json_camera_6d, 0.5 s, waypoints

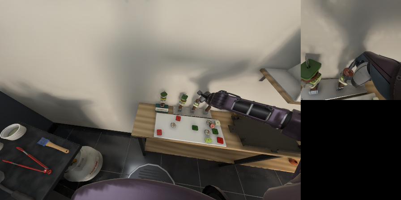R 303 3 635, -25 40 88, 62 -64 46, 13, tips 13 22 104, 13 57 105, 5 37 53, -8 35 47, -18 35 43. Base. Head 8 52. Camera 650, 0 -62 -79
{"arm": {"position": [0.303, 0.003, 0.635], "rotation": [-0.745, -0.662, 0.083, 0.617, -0.636, 0.464], "gripper": 0.013, "thumb": [0.013, 0.022, 0.104], "index": [0.013, 0.057, 0.105], "middle": [0.005, 0.037, 0.053], "ring": [-0.008, 0.035, 0.047], "little": [-0.018, 0.035, 0.043]}, "base": [0.000, 0.000, 0.000], "head": [0.140, 0.906]}

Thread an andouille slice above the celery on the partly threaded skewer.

{"arm": {"position": [0.305, 0.004, 0.634], "rotation": [-0.745, -0.662, 0.083, 0.617, -0.636, 0.465], "gripper": 0.016, "thumb": [0.013, 0.019, 0.104], "index": [0.014, 0.060, 0.105], "middle": [0.005, 0.037, 0.053], "ring": [-0.008, 0.034, 0.047], "little": [-0.018, 0.035, 0.043]}, "base": [0.000, 0.000, 0.000], "head": [0.140, 0.906]}
